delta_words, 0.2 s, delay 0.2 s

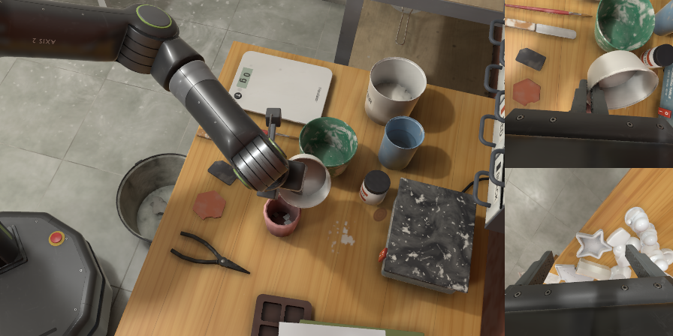R -311 838 -16, 0 100 0, 88 0 48, 110. L 57 904 487, 20 91 37, 96 -10 -26, 6. Camera 1038, 0 87 49, 100 -1 0

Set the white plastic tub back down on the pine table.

R right 0 tipaway 0 L right 27 near 33 tipnear 14 ccw 11 close 5
